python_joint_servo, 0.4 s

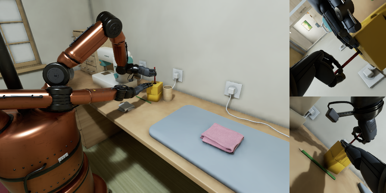R joints -57 116 63 39 -158 5 84, 111 599 53, -11 56 -82, 2 83 56, 26, tips 47 87 62, 22 121 80, 3 131 81, -15 124 80. L joints 58 30 -46 119 -48 -86 -55, 133 703 179, 16 97 -20, -99 17 0, 0, tips 15 -28 91, 16 -42 92, 6 -37 56, -8 -35 50. Torso joints 24. Camera 845 -27 523, -67 59 -44, 68 74 -5
right.servo_j([-1.002, 2.028, 1.091, 0.680, -2.762, 0.093, 1.459])
right.gripper.move(0.026)
right.move_thumb(0.047, 0.087, 0.062)
right.move_index(0.022, 0.121, 0.080)
right.move_middle(0.003, 0.131, 0.081)
right.move_ring(-0.015, 0.124, 0.080)
left.servo_j([1.005, 0.530, -0.799, 2.084, -0.836, -1.509, -0.964])
left.gripper.move(0.000)
left.move_thumb(0.015, -0.028, 0.091)
left.move_index(0.016, -0.042, 0.092)
left.move_middle(0.006, -0.037, 0.056)
left.move_ring(-0.008, -0.035, 0.050)
torso.move(0.024)

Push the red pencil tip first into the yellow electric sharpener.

right.servo_j([-1.013, 2.022, 1.060, 0.670, -2.733, 0.085, 1.471])
right.gripper.move(0.025)
right.move_thumb(0.048, 0.087, 0.063)
right.move_index(0.022, 0.120, 0.082)
right.move_middle(0.004, 0.129, 0.085)
right.move_ring(-0.016, 0.116, 0.088)
left.servo_j([1.025, 0.577, -0.780, 2.067, -0.813, -1.531, -0.973])
left.move_thumb(0.015, -0.030, 0.090)
left.move_index(0.016, -0.039, 0.090)
left.move_ring(-0.008, -0.034, 0.050)
